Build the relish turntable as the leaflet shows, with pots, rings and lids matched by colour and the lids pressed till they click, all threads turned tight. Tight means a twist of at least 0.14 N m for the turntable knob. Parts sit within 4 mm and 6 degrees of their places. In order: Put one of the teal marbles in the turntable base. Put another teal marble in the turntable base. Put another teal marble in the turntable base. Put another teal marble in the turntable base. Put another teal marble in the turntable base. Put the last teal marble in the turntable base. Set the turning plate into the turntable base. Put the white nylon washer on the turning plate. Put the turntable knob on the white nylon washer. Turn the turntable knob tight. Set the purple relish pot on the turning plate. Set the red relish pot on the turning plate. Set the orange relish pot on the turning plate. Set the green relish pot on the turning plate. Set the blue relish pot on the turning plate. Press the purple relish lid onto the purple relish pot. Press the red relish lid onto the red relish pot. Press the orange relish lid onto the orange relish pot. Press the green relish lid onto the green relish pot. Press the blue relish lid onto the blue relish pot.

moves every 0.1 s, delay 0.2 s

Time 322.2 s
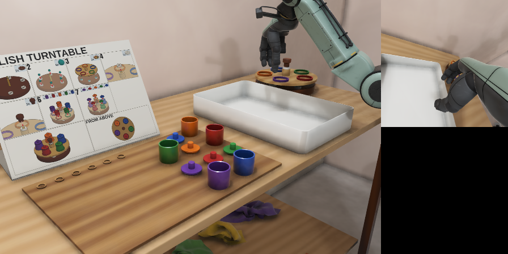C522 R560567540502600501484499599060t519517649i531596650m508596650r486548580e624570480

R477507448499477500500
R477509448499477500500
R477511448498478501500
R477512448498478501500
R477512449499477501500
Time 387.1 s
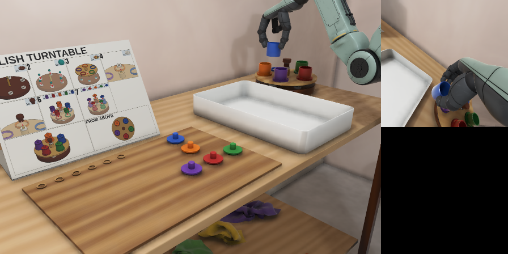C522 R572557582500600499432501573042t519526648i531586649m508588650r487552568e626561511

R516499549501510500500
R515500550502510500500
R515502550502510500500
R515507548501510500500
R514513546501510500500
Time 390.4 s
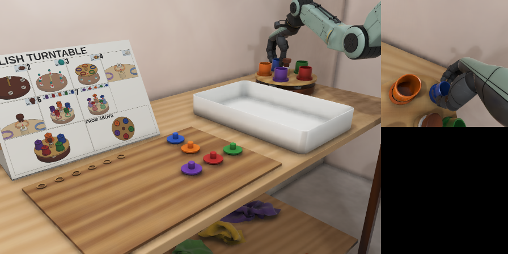C522 R591585641506600505468497595042t520526648i531586649m508588650r487552568e629548532

R500496500
R500490500
R500486500
R500486500
R500491500
R500496500
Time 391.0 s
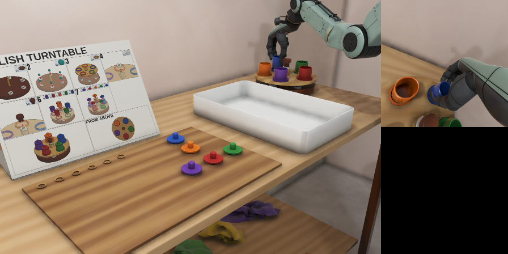C522 R591581641506600505468497595042t520526648i531586649m508589650r487552568e628547533

hold
hold
hold
R500503500
R500508500
R500511500
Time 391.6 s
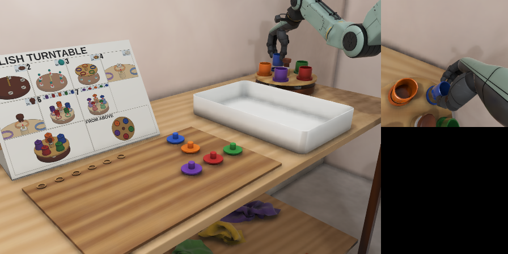C522 R591580641506600505468497595042t520526648i531586649m508589650r487552568e628547533

R500511500
R500509500
R500506500
R501505500
hold
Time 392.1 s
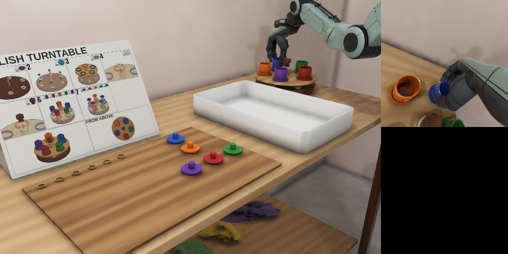C522 R591585641506600505468497595042t520526648i531586649m508588650r487552568e629548532

R500502500
hold
hold
Rt499509499i500498500m500494499
Rt500503500i500499500m500498500
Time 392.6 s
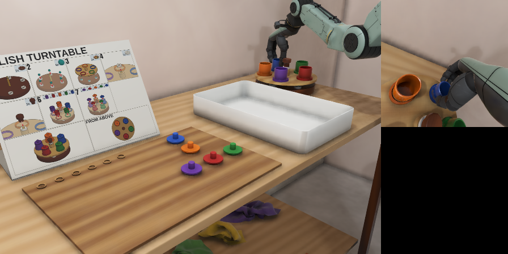C522 R591585641506600505468497595042t520526648i531586650m508588650r487552568e629548532

Rt500499500i500501500m500501500
hold
Ri500501500m500501500
Rt500499500i500501500m500501500
Rt500498500i500503500m500503500
Rt500497500i500503500
Ri500503500r500499501
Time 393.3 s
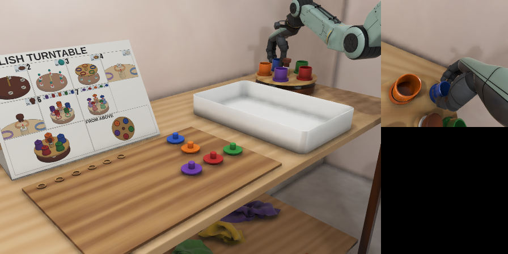C522 R591586641506600505468497595046t520524648i531587650m508590650r487552568e629548532

Rt500498500i500502500r500498506
R500499500i500502500
R500495500t500499500r500499507
R500489500r500499506
R500479500r500499505
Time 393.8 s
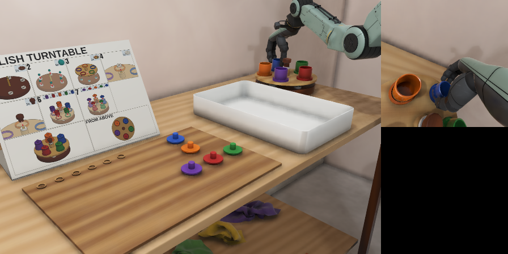C522 R591586641506600505468497595052t520521648i531592650m508593650r487550573e629548532

R500472500r500499503
R500476500
R500484500
R500492500
hold
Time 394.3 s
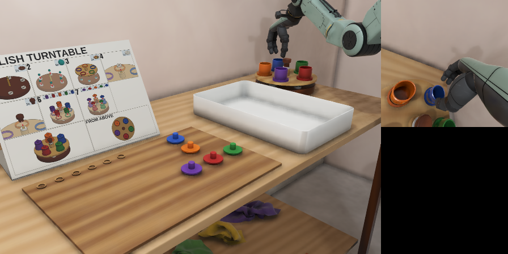C522 R591575641505600505468497595053t520520648i531592650m508593650r487548579e628546534

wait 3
Rt500499501i500502501
Rt500493502i498509502m499488494
Rt500482502i495520502m499473479
Rt500473499i494526499m499464457
Rt500477498i493521497m501474454
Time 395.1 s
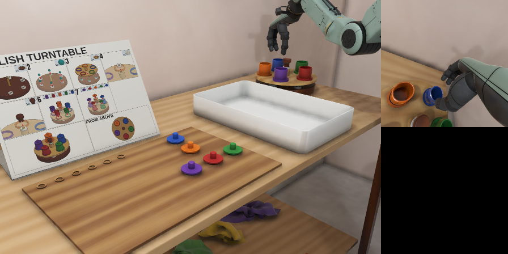C522 R591573641506600505468497595057t520515650i530599651m507585646r487548579e628545534

Rt500485497i493512497m501489465
Rm501497487
Rm500500494
Rm500500497
Rt500505501i500499500
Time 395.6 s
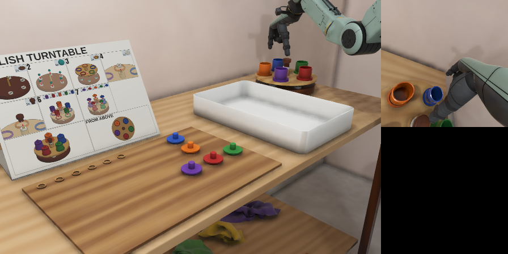C522 R591573641506600505468497595081t520488648i520624649m508552593r487548579e628546534

R498498495500499500500t500509501i500495501
R495497489500498500500t500511501i500493501
R489495479499496500500t500511500i500494499
R484492468499493500500t500511500i500496498
R481490461500492500500t500511500
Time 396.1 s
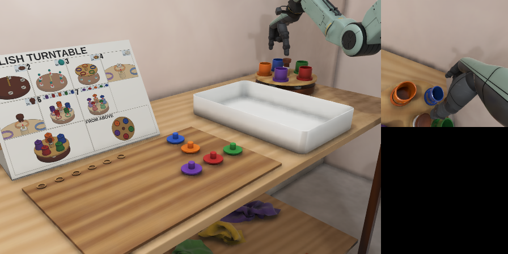C522 R589572638505600505466497594065t520498649i520612652m508552590r487548579e627548532

R479491456499491500500t500511500i500496499
R478493454498490500500t500511500i500493500
R477495453498490500500t500511500i500490500
R477496453499491501500t500510500i500489500
R477498453499491501500t500509500i500489500
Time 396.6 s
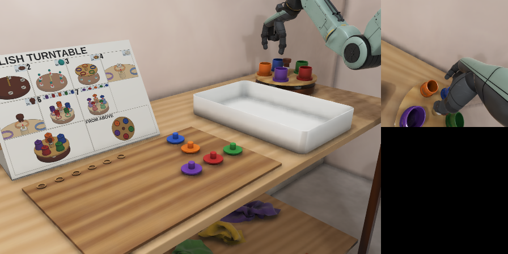C522 R578568615504600506451497587044t520515649i520604650m508552590r487548579e626556519

R477499453498490500500t500508500i500490500
R477500454498490500500t500508500i500490500
R477500454498490500500t500507500i500489500
R477500453498490500500t500502500i500491500
R477500453499490500500t500503500i500496500
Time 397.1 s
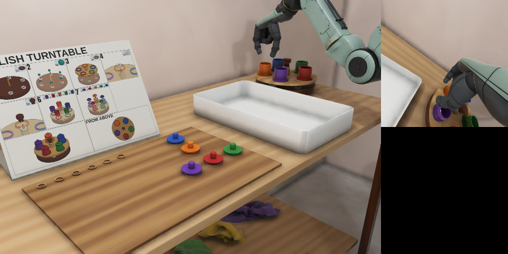C522 R566567589503600506436497577022t520529649i520587650m508552590r487548579e624562507

R477501453499490500500t500499500
R477501453498490501500t500505499i500496499m500500499r500500499
R477502454498490501500t500501500i500498500m500501500r500500501
R477503454498490500500t500503499i500497499r500501500
R477504454499491500500t500499500i500502500m500500501r500500501
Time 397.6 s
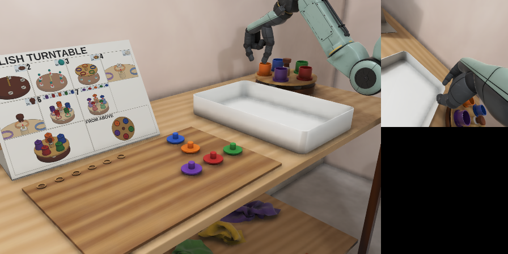C522 R554567563501600505423498564014t520533648i520580650m508552589r487548579e624566495

R477505454499491500500t500501500i500499500
R478506454499490500500t500505499i500495499m500500498r500500498
R478507454498490501500t501510498i501490498m500499496r500500496
R478508454498490501500t500497501i500502501m500500501r500500501
R477509455499491500500m500500502r500500502
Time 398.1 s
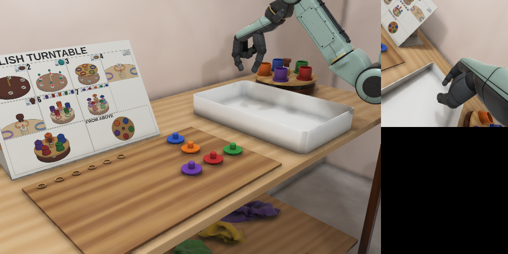C522 R541570537501600504413499548009t520537648i521576649m508552588r487549578e623568486

R478510455499491500500
R478511455499490500500i499501500
R478512455499490501500
R478512456498491501500
R478512456498491501500
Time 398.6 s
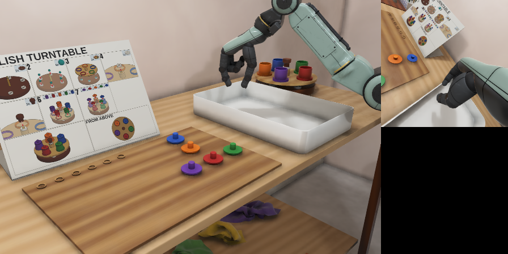C522 R529575511501600503405499532014t520532649i520580650m508552589r487549580e623569478

R478512456499491500500
R478512455499491500500
R478511455499491501500
R478511456499490501500
R478512456499490501500
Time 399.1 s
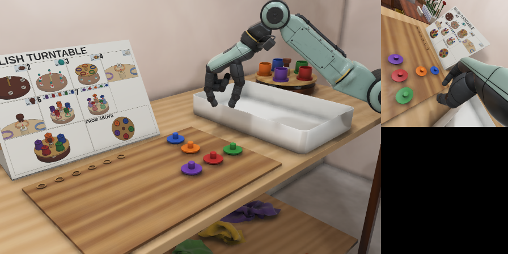C522 R517582486501600502401500515015t520532649i520579650m508552589r487549580e619569472

R478512456499491501500
R478512455499491501500
R478512455498491500500
R479511458498491500500
R481509463499492501500
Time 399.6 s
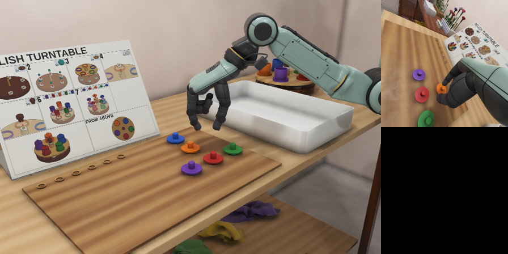C522 R505589461500600501400500497015t520532649i520579650m508552589r487549580e612566467

R486507473499494501500
R491504483499496501500
R495501493
R498500498
R500500500
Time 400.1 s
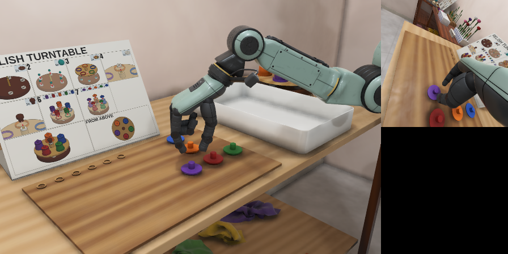C522 R497593445500600500401500485015t520532649i520579650m508552589r487549580e607564463

hold
hold
R500500500
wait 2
R500506500
R500512501
R500515501
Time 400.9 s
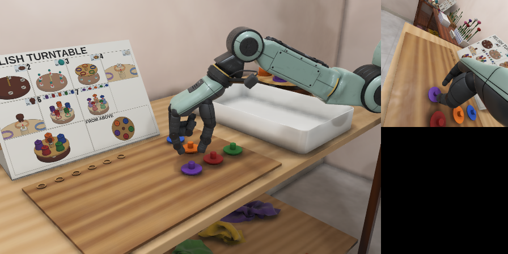C522 R497593445500600500401500485015t520532649i520579650m508552589r487549580e607564463

R500516500
R500514500
R500509500
R500504500
hold
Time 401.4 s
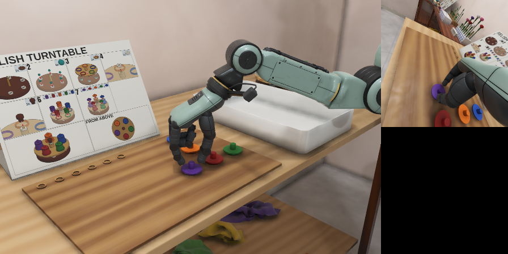C522 R497601445500600500401500485015t520532649i520579650m508552589r487549580e609565463

hold
Rt500503500i500499500
Rt500507500i501495500
hold
Rt500506500i501495500
Rt500505500i500495500
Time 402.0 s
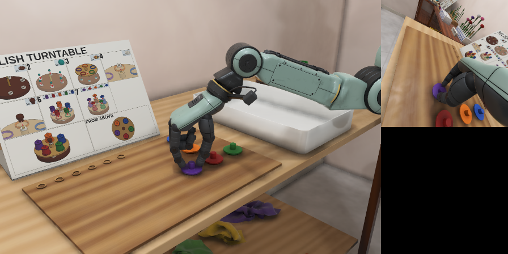C522 R497602445500600500401500485007t520538649i521576650m508552589r487549580e609565463

Rt500505500
Rt500501500
Rt500504499i501497499m500500499r500500499
Rt500506498i501495498m500500496r500500496
R500497500t500507498i501494498
R500493500m500500496r500500496
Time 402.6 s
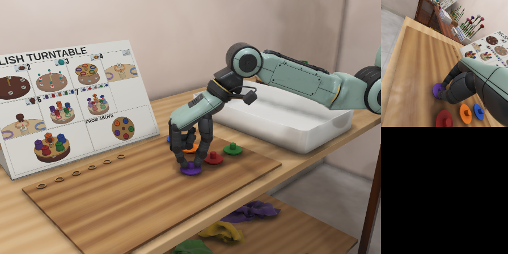C522 R497602445500600500401500485002t520541649i521572650m508552589r487549579e609565463

R500488500m500500496r500500497
R500486500m500500496r500501497
R500487500
R500491500m500500498r500501498
R500496500
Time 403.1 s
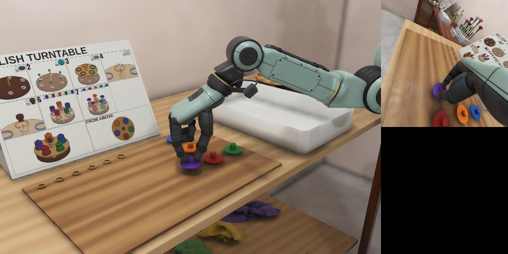C522 R497597445500600500401500485001t519542649i521572650m508553583r487549573e608565463

hold
hold
hold
R503497506500501500500
R508495513500503500500
R515492524500506500500
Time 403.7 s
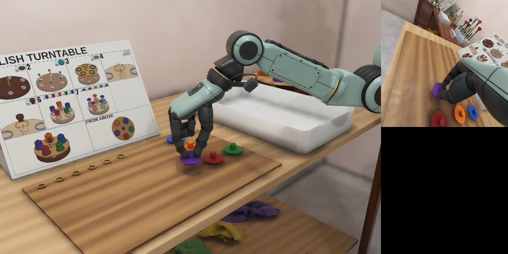C522 R497595445500600500401500485001t519542649i521572650m508553581r487550571e608564463

R520489534500508500500
R524487541500510499500
R526486544500511499500
R526485545501511499500
R526485545501511499500
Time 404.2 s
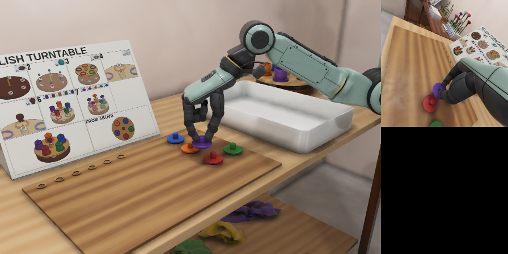C522 R507589462500600499400500500001t519542649i521572650m508553581r487550571e617568468

R526485545500511499500
R526486546500511499500
R526486546501511499500
R526485545501511499500
R526485545501511499500
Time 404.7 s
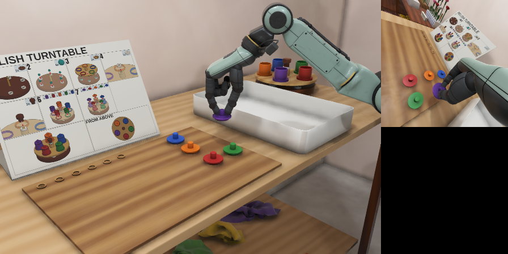C522 R521581487499600499402500521001t519542649i521572650m508553581r487550571e624570473

R526485545501510499500
R526486545501511499500
R526487546500511499500
R526490547500511499500
R526492547501511499500
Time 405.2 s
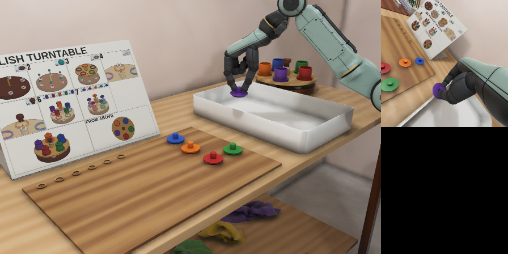C522 R536573512499600500409500540001t519542649i521572650m508553581r487550571e626570479

R527495547501511499500
R527497547501512499500
R527499547501512499500
R527501547501511500500t502506499
R527502547501511500500
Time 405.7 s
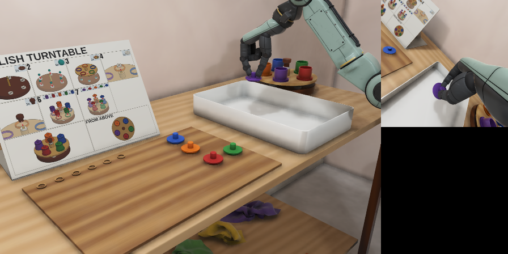C522 R550570538500600499419500559001t519542649i521572650m508553581r487550571e628570486

R527502547501512499500
R527501547501512499500
R527501547501511499500
R527502547501511500500
R527502547501512500500
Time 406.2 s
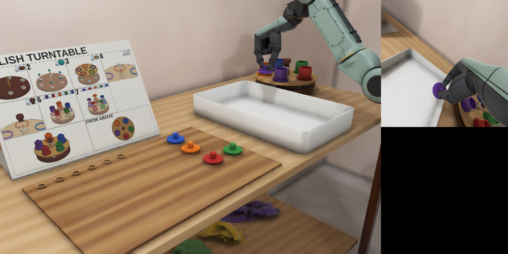C522 R565571564500600499434500575001t521542649i521572650m508553581r487550571e630568495

R527502547501512499500
R526501546501511499500
R525501543501511500500
R523501539501510500500
R516501529501507500500
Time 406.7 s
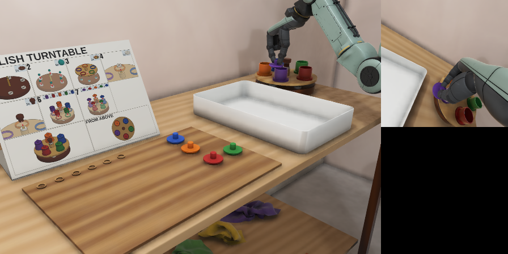C522 R580572590500600499451501587001t521542649i521572650m508553581r487550571e631564506

R509500517501504500500t500506498
R504500508
R501500502501501499500
R500500500
hold
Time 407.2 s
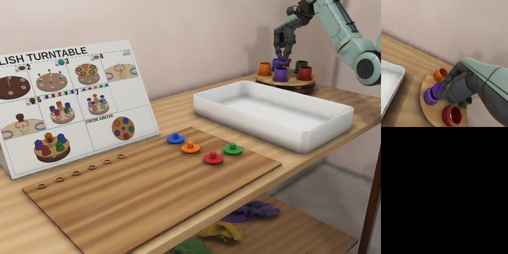C522 R586572601500600500460500592001t520542649i521572650m508553581r487550571e632562510

hold
Rt500509497i501491498m500500499
Rt501513496i502487496m500501498r500501498
Rt501513496i502486496m500501497
Rm500501497r500501497
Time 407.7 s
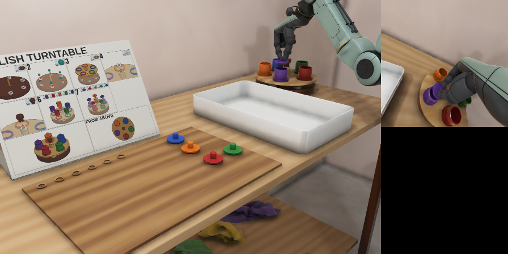C522 R586572601500600500460500592001t520543649i521572650m508553580r487550571e631562510

Rt501513496
hold
hold
R500502500501500502500
R501505500503500503500
R501511500
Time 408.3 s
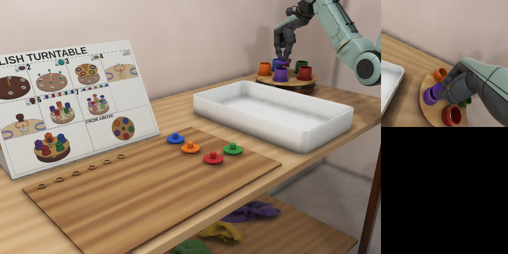C522 R586572602500600500460500592001t520543649i521571650m508554577r487551568e632563510

R500516500
R500515500
R500511500
R500508500
R501510500
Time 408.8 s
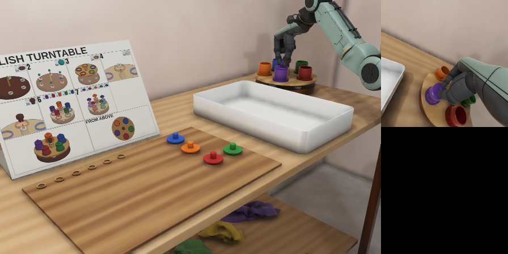C522 R586578602498600503460496592001t520543649i521571650m508554577r487551568e634565506

R500508500
R500505500
R500501500
R501498500
R500497500
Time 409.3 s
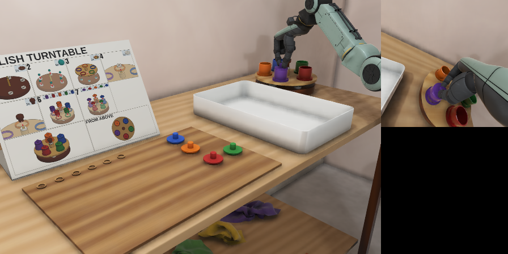C522 R586579602497600503460496592001t520543649i521571650m508554577r487551568e634565506

R500495500
hold
hold
R500499500
hold
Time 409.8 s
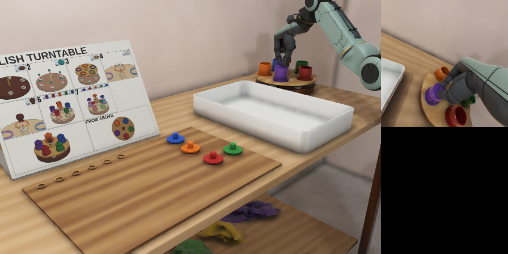C522 R586577602498600503460497592001t520543649i521572650m508554577r487551568e634565506

hold
R500499500
hold
R500499500
hold
R500499500
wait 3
R500500500
R500502500
R500504500
hold
R501501500t500510497i502490497m500500499
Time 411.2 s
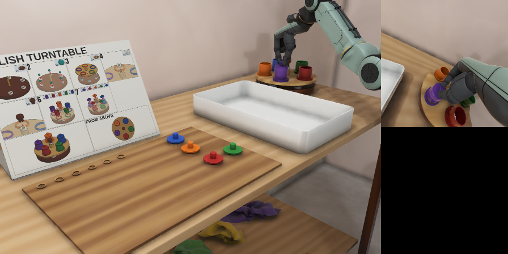C522 R586578602498600503460497592001t520543649i521572650m508554577r487551568e634565506

Rt500503499i501497499
R500499499t500499500i500501500m500500501
R500497499m500500501
R500496500t500499500i499500500
R500494500i499500500
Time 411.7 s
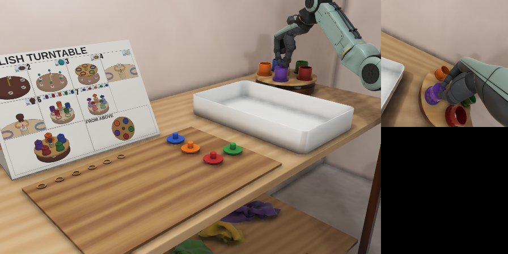C522 R586578602498600503460497592003t520541649i521573651m508554577r487551568e634565506

R500492500t500497500i499503500
R500488500t500494500i499505500m500500502r500499503
R500485500r500499506
R500487500m500497506r500499506
R500491500m500499505r500499506
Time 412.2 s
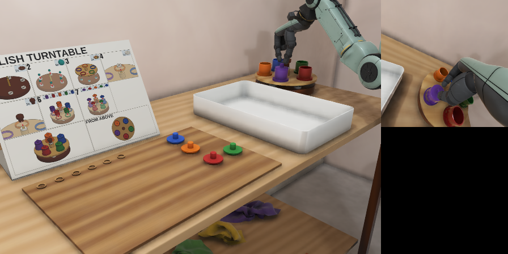C522 R586573602498600503460496592010t520537649i520577651m508554578r487551570e633564508

Rm500497506r500499505
R500498500m500499504r500499505
Ri500499499m500499504r500499503
hold
Rm500501502
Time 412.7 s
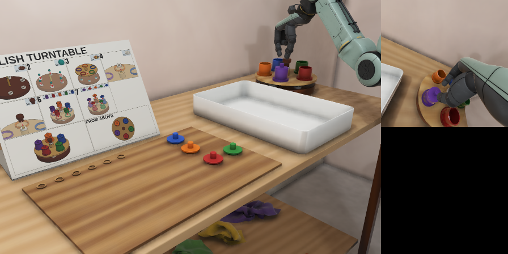C522 R586570602498600503460497592011t520535649i520579651m508550586r487549578e632563510

hold
Rm499501501
Rm499501501
hold
Rm500501501
hold
R500501500
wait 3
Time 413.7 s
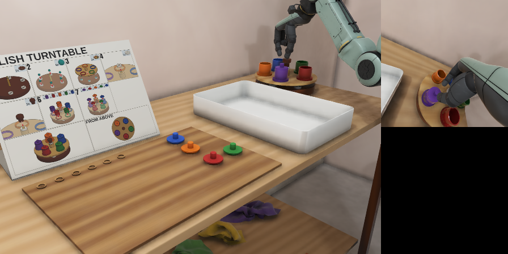C522 R586570602498600503460497592011t520535649i520578650m508552590r487548580e632563510

R497500494500498500500t500498500i500502500
R493500487500497500500
R487500476500494500500t500498500
R481499466500492500500
R478500459500490500500
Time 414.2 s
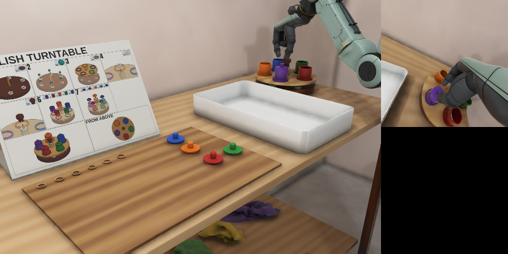C522 R584570598498600503457497590014t519533649i521579650m508552590r487548580e632564508

R476500455499489500500
R475500454499489500500
R475500454499488500500
R475500454499488500500
R475500455499489500500
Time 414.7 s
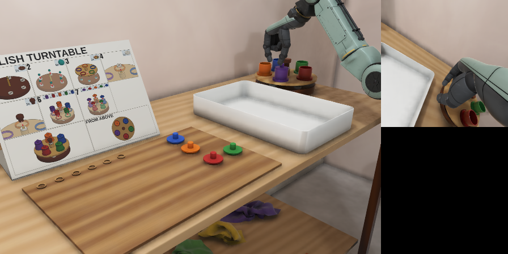C522 R572570574497600503440496580014t519533649i521580650m508553590r487548580e632568497

R476501454499489499500
R476501454499488500500
R475502454499488500500
R475503454499489500500
R475505455498489500500
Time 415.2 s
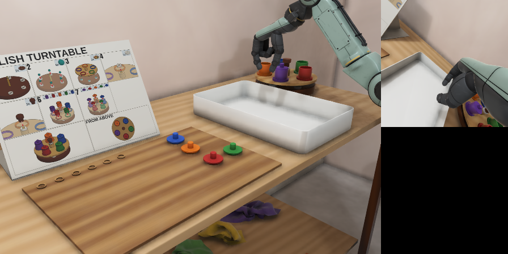C522 R557570545498600502422497563014t519533649i521580650m508553590r487548580e632570485

R475506455498488500500
R475507455499488500500
R475509455499489500500
R475510455499489500500
R476511455499489500500
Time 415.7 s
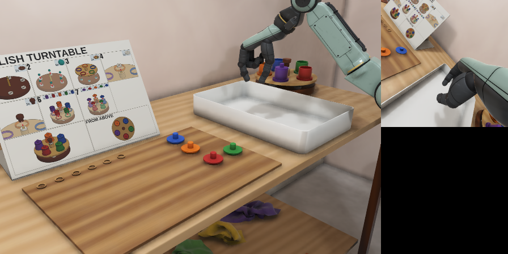C522 R543574520499600501411499545014t519533649i521580650m508553590r487548580e631571478

R476513456499489501500
R476514456499489501500
R476514456499489500500
R476514456499489500500
R475514456499489501500
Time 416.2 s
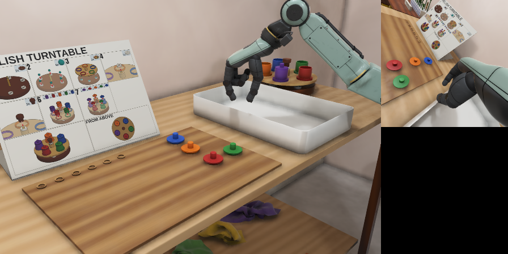C522 R531581495500600500403500525014t519533649i521580650m508553590r487548580e630572473

R475514456499489501500
R476514456499489500500
R476514456500489500500
R477513459500490501500
R480512464499491501500
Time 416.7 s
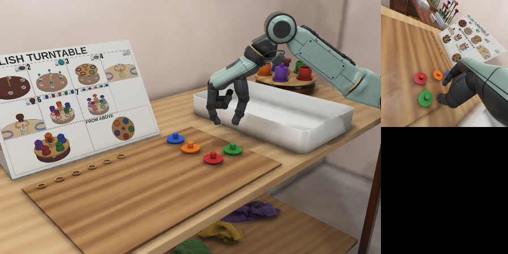C522 R517589470501600501400501504014t519533649i521580650m508553590r487548580e624570469

R486508475499494501500
R491505485499496501500
R495502493
R498500498
hold
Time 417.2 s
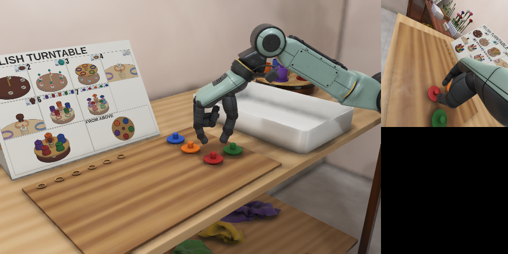C522 R511593458500600500400500494014t519533649i521580650m508553590r487548580e620569467

hold
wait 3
R500506500
R500512500
R500516500
R500516501
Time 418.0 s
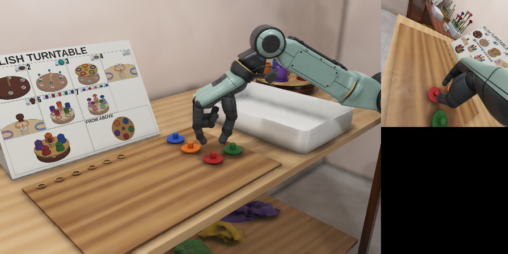C522 R511594458500600500400500494014t519533649i521580650m508553590r487548580e620569467

R501514501
R501509500
R500504500
hold
R500500500
